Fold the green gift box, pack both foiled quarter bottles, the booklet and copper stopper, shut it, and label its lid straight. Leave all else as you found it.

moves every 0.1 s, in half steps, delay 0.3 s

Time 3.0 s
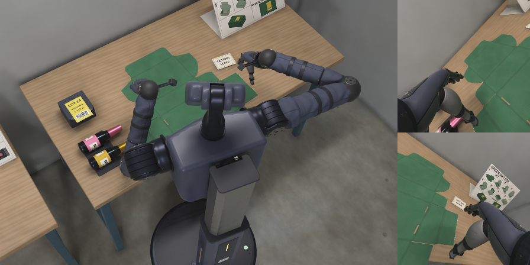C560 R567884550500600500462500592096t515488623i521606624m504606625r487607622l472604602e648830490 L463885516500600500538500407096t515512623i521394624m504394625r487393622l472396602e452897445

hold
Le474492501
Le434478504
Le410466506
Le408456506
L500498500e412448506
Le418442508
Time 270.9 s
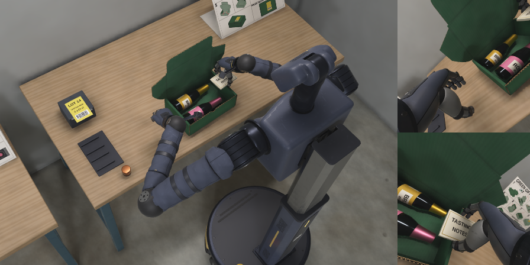C560 R540900553500600501443499582066t515505625i524585626m507587625r490543556l478541551e629879530 L484899492496600508545509411059t515490624i521417626m504416625r487416622l472414609e477851387

R420494437499494502500e422494474
R426504442499496502500e432494471
R436520452500496500500
R458542476
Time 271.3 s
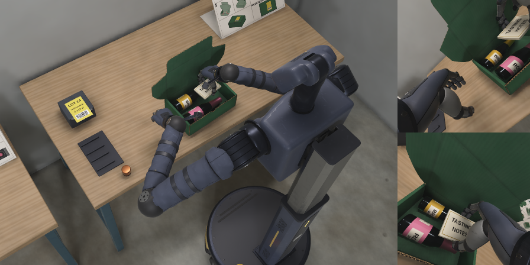C560 R522898538500600501439499579066t515505625i524585626m507587625r490543556l478541551e610878525 L484899492496600508545509411059t515490624i521417626m504416625r487416622l472414609e477851387

R478560496
R492556507
R498542506t501509500i499496500
R500530503
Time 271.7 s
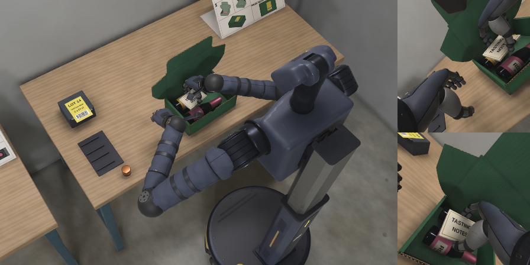C560 R509905530500600501438500578066t515505625i524585626m507587625r490543556l478541551e603878520 L484899492496600508545509411059t515490624i521417626m504416625r487416622l472414609e477851387

R501520498
R501510498
hold
hold
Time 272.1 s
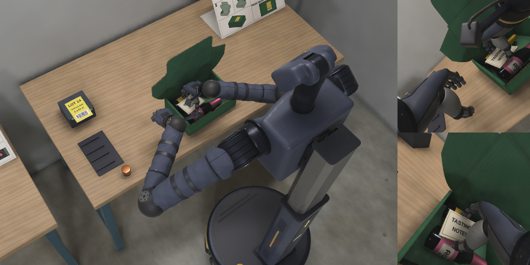C560 R509914531500600501438499578066t516505625i524585626m506587625r490543556l478541551e604880518 L484899492496600508545509411059t515490624i521417626m504416625r487416622l472414609e477851387

Rt500505500i500498500m500498500
Rt499500500i500499500m500499500
Rt500499500i500502500m500502500
Rt500498500i500503500m500503500
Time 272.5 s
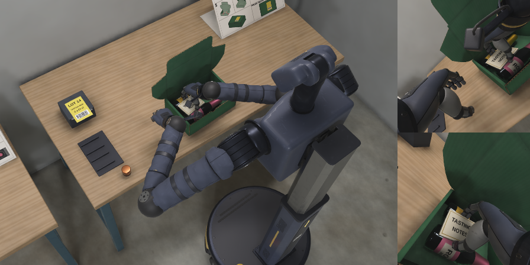C560 R509915531500600501438499578066t516505625i523585626m506587625r490543556l478541551e604880518 L484899492496600508545509411059t515490624i521417626m504416625r487416622l472414609e477851387

Rt500497500i500505500m500505500
Rt500494500i500508500m500508500r500499502l500499501
Rt500496500i500507500m500508500r500497503l500499504
Rt499499500m500507500r500498506l500499503
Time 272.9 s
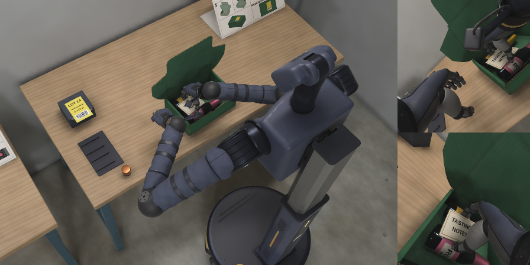C560 R509915531500600501438499578071t516502624i524587626m506589625r490543556l478541551e604880518 L484899492496600508545509411059t515490624i521417626m504416625r487416622l472414609e477851387

Rr500499504l501499505
Rm500501500l501499504
R500492500m500498500r500500502l501499504
R501476498r500500502l500500502
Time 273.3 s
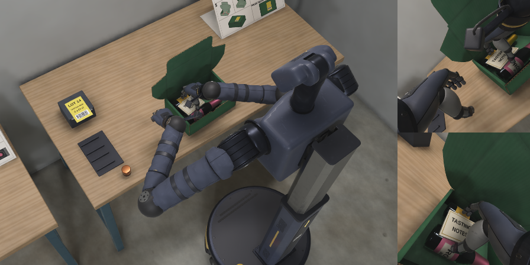C560 R509915531500600501438499578083t515498624i524595626m507597625r490540560l478540554e604880518 L484899492496600508545509411059t515490624i521417626m504416625r487416622l472414609e477851387

R505458496m500498500r500500502l500500502
R509444494r500500502e496492515
R514446495r500500502e500492517
R516458495r500500502
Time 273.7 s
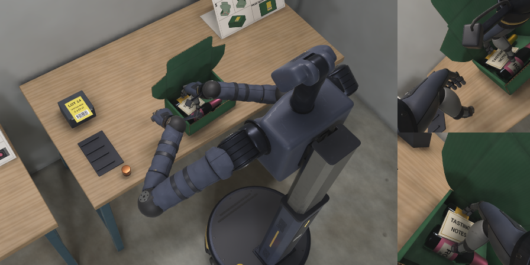C560 R509910531500600501438499578082t515498624i524595626m507596625r490540564l478539559e604879519 L484899492496600508545509411059t515490624i521417626m504416625r487416622l472414609e477851387

R514474498
hold
R501498498
hold
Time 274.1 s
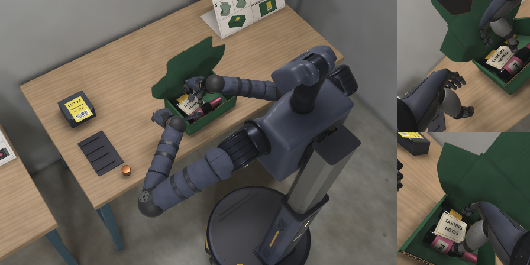C560 R512901530499600501438499578082t515498624i524595626m507596625r490540566l478539560e604878521 L484899492496600508545509411059t515490624i521417626m504416625r487416622l472414609e477851387

R500500500
Li500499500
Lt500505501i501493501m500497501r500506498l500502500
Lt500513501i502487501m501489501r501524489l503519499
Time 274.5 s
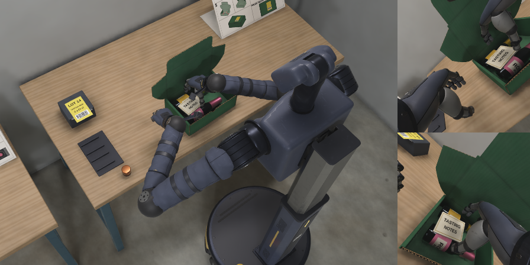C560 R512900529500600501438499578082t515498624i524595626m507596625r490540566l478539560e604878521 L484899492496600508545509411059t515490624i521416626m504416625r487416622l472414609e477851387

Lt500519499i502481499m502482500r502541466l506539486
Lt500516498i502488499m502481499r502535453l507544461
Li501492498r502516460l503526454
Lt500504499r501503478l501507469
Ll500499487
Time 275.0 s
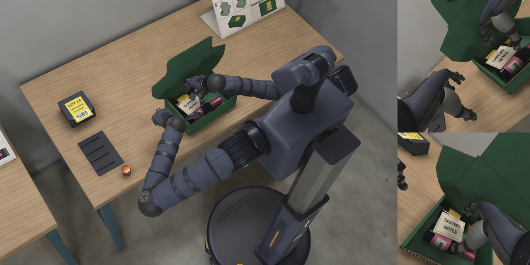C560 R512900530500600501438499578082t515498624i524595626m507596625r490540566l478539560e604878521 L484899492496600508545509411095t515508624i523397625m506399626r489457589l478454594e477851387

Lr500501497
R510500507502496501500 L495500494500506500500t500492501i500508501m500508500l500500497
R529498522502488501500 L485502484498514499500t500489501i500512501m500512500r500500499
R548498539502478504500 L472504474497522500500t500488501i500513500m500512500
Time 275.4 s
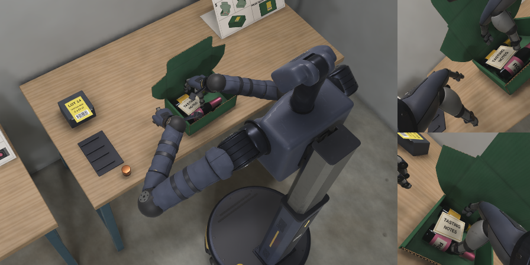C560 R512900530500600501438499578082t515498624i524595626m507596625r490540566l478539560e604878521 L484899492496600508545509411096t515512623i524395624m506394625r490460567l479461561e477851387

R565498554501472506500 L465504466497532500500t500488500i500511500m500512500
R577500561501468506500 L460504460497536500500t500488500i500510500m500512500
R579500562504466505500e614476551 L457504457497536500500i500504500m500505499r500500499
R577498564504466505500 L457504457498536499500t500498500i500502500m500502500r500499500
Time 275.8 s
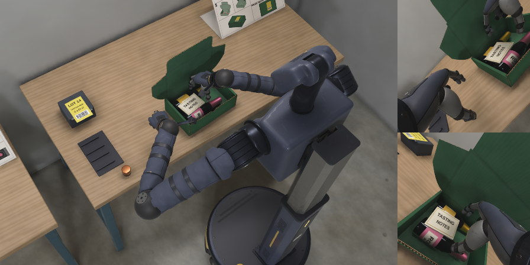C560 R522900538497600502427497568082t515498624i524595626m507596625r490540566l478539560e618879528 L479900486497600506529507404074t515498625i524410625m506408625r490460566l478461560e474841381

R577498564502466504500 L456504459498536499500t500493500i500504500m500504500
R577500561502466504500 L454504458497536500500t501482498i499510499m500510499r500500497l501499498
R576498562501466506500 L457504457497538500500t500497500i500502500m500502500r500501500l501500500
R577498564501468506500 L459504459497538500500t500506500i500497500
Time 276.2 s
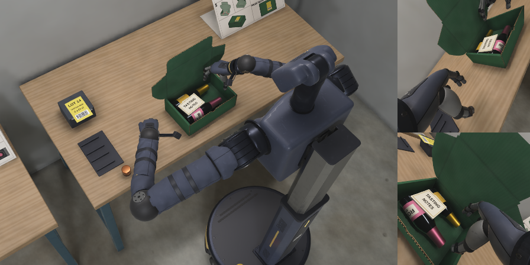C560 R539900552493600503412492546082t515498624i524595626m507596625r490540566l478539560e643872538 L469901477499600505502505400060t515490624i523416626m506415625r490459566l478461560e473827375

R577500564501468506500 L459504459496538499500r500500502l500500501
R568500556502470504500 L459504459496538499500
R552498544502478504500 L459506459497538500500
R532500527500486503500 L457506460497538500500
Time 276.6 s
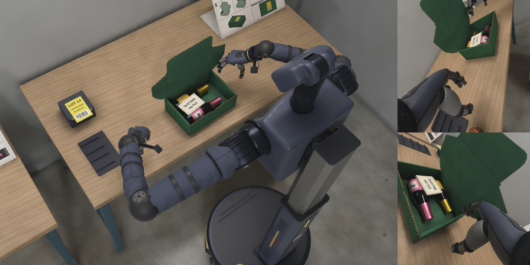C560 R556900565488599502403488522082t515498624i524595626m507596625r490540566l478539560e664859544 L459902467499600503474503404056t515488624i523417625m506417625r490460566l479461559e473824374

R513500510 L457506460497538500500
L462504464497534500500
L470504470497526500500
L482502481497516500500
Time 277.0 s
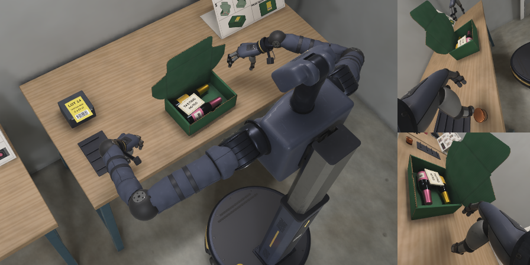C560 R564899572486599502402485511082t515498624i524595626m507596625r490540566l478539560e670853544 L450903458500600501447501415058t515490624i523416625m506417625r490460566l479461560e472828376

L493500492
hold
L500500500500500500500
R500500500 L500500500
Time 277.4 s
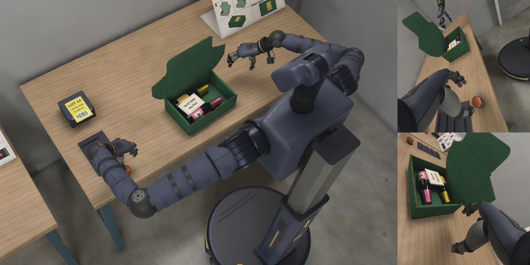C560 R564899572486599502402486511082t515498624i524595626m507596625r490540566l478539560e670853545 L445904454500600500436500423058t515490624i523416625m506417625r490460566l479461560e472830379

hold
L499510502
L497530500
L496548499
L494560498
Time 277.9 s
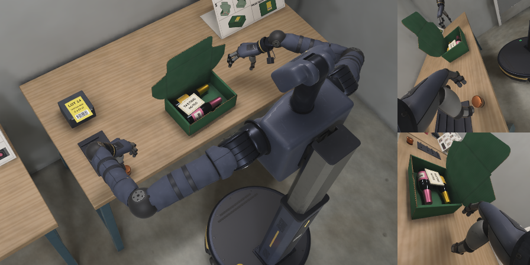C560 R564899572486599502402486511082t515498624i524595626m507596625r490540566l478539560e670853545 L445905454500600500436500423058t515490624i523416625m506417625r490460566l479461560e472831379

L496564499e502530521
L496560499
L496548499
L500534497
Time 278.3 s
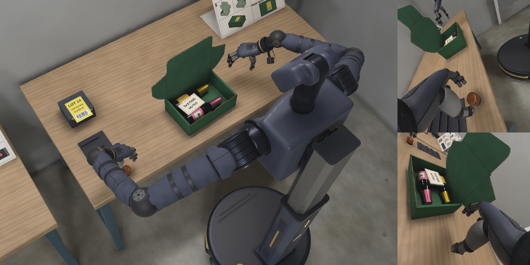C560 R564899572486599502402486511082t515498624i524595626m507596625r490540566l478539560e670852544 L444917454500600500436500423058t515490624i523416625m506417625r490460566l479461560e472838383

L501518498
hold
hold
hold
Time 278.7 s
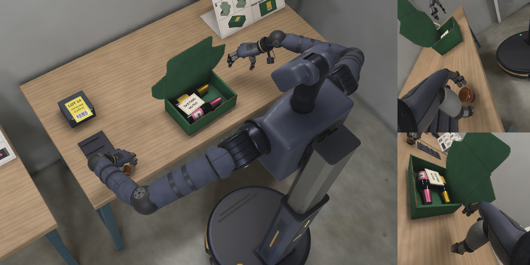C560 R564899572486599502402486511082t515498624i524595626m507596625r490540566l478539560e670852544 L443925454500600500436500423058t515490624i523416625m506417625r490460566l479461560e473842386

hold
Lt500495500i500504500m500504500
Lt500487500i500512500m500512500
Li500512500m500512500
Lt500489500i500512500m500512500
Lt500492500i500505500m500505500
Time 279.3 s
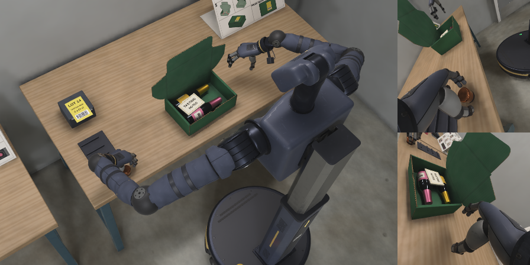C560 R564899572486599502402486511082t515498624i524595626m507596625r490540566l478539560e670852544 L444925454500600500436500423049t515485624i523421625m506421625r490460566l479461560e473842386

Lt500503500i500505500m501500500
Lt500498499i500501499m500502499
Lt500491498i500504499m500506498r500500497l500500498
Lt501483496i499505498m500508497
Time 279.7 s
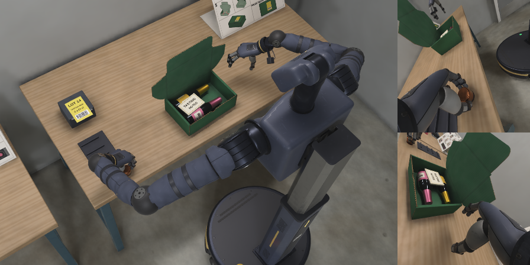C560 R564899572486599502402486511082t515498624i524595626m507596625r490540566l478539560e670852544 L444925454500600500436500423033t515478625i523431626m506429626r490460566l479461560e473842386

Lt501488497i500504499m500506498r500500497l501500497
Lt501488497i499505499m500507498r500500497
Lr500500497l501499497
Lt501488498i499506499r500500497
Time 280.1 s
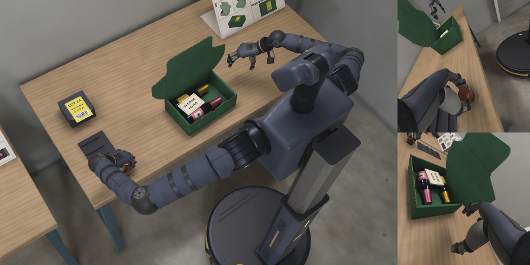C560 R564899572486599502402486511082t515498624i524595626m507596625r490540566l478539560e670852544 L444925454500600500436500423031t515477624i523432625m507430625r490460564l479461557e473842386

Lm499508498r500500497l500500498
Lt501487498r500500497l500500498
L500498500t501486497l500500498
L500486500r500499498l500499498
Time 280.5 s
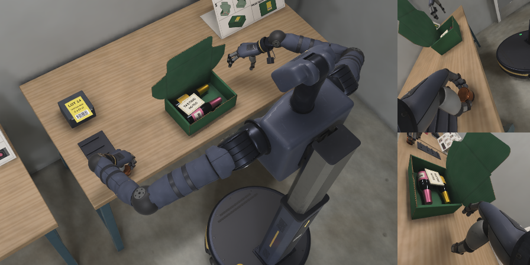C560 R564899572486599502402486511082t515498624i524595626m507596625r490540566l478539560e670852544 L444925454500600500436500423031t515477624i523432625m506431625r490460560l479460554e473842386

L500468500t500485497
L502446504t500485496i499506498m500508497l500499499
L510430510r499499499l500499499
L532440534
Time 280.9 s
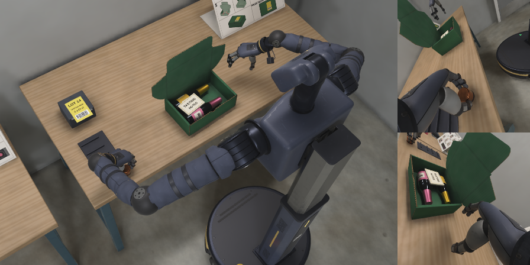C560 R564899572486599502402486511082t515498624i524595626m507596625r490540566l478539560e670852544 L444922454500600500436500423030t516477624i523432625m506431625r491459557l479459552e472840385

L554460558t501484496i500507499m500509497r499499499
L565474569r500498499
L567478573e493506520
L567480573t501483496
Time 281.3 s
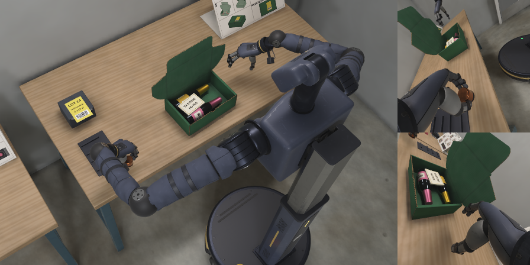C560 R564899572486599502402486511082t515498624i524595626m507596625r490540566l478539560e670852544 L450909461500600500436500423030t515477624i523432625m506431625r490458556l478458551e472835382

L567478573
L570478573
L570478573
L568480572
